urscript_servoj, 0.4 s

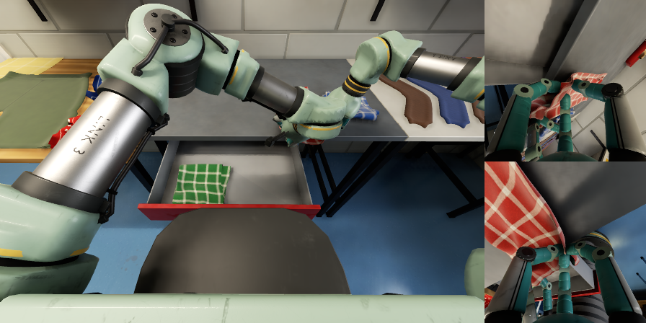R joints 103 47 -104 90 -100 92 -9, 542 -258 800, 2 21 -98, -93 -36 -9, 2, tips 0 -10 143, 9 4 142, -7 2 142. L joints 108 -13 -112 91 -143 90 145, 544 -150 810, 68 1 -73, 36 86 35, 17, tips 0 19 143, 13 -7 142, -13 -7 142. Torso joints 174. Base. Head 0 52. Camera 101 -2 1203, 62 0 -79, 0 -100 0
servoj([1.7931, 0.8242, -1.8159, 1.5676, -1.7497, 1.5973, -0.1530]) # right
rq_move(252) # right
set_thumb([0.000, -0.010, 0.143]) # right
set_index([0.009, 0.004, 0.142]) # right
set_middle([-0.007, 0.002, 0.142]) # right
servoj([1.8799, -0.2261, -1.9601, 1.5814, -2.4875, 1.5772, 2.5309]) # left
rq_move(225) # left
set_thumb([0.000, 0.019, 0.143]) # left
set_index([0.013, -0.007, 0.142]) # left
set_middle([-0.013, -0.007, 0.142]) # left
set_torso([0.174])
set_base([0.000, 0.000, 0.0000])
set_head([0.0015, 0.8999])

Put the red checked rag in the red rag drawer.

rq_move(225) # right
set_thumb([0.000, 0.009, 0.131]) # right
set_index([-0.017, -0.010, 0.122]) # right
set_middle([0.018, -0.011, 0.122]) # right
servoj([1.8803, -0.2283, -1.9614, 1.5970, -2.4936, 1.5852, 2.5445]) # left
rq_move(222) # left
set_thumb([0.000, 0.018, 0.145]) # left
set_index([0.012, -0.007, 0.143]) # left
set_middle([-0.012, -0.007, 0.143]) # left
